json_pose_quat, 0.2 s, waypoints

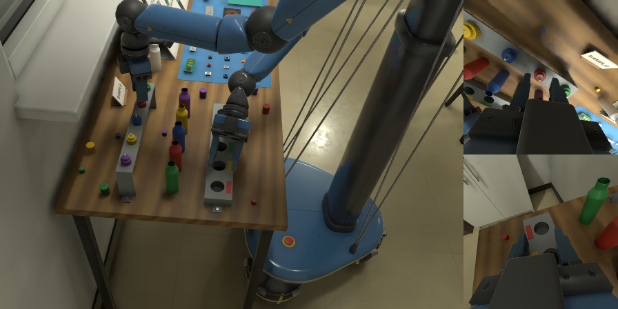R 353 243 66, 15 85 -50, 98 -18 0, 50. L 590 79 143, 0 0 -100, 42 -91 0, 36. Base. Camera 367 958 891, -3 -67 -74, -100 -4 8
{"right": {"position": [0.353, 0.243, 0.066], "rotation": [0.320, -0.664, -0.557, -0.384], "gripper": 0.050}, "left": {"position": [0.590, 0.079, 0.143], "rotation": [0.002, -0.976, -0.217, -0.001], "gripper": 0.036}, "base": [0.000, 0.000, 0.000]}

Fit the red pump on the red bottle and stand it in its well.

{"left": {"position": [0.589, 0.080, 0.119], "rotation": [-0.002, -0.976, -0.217, 0.001]}}
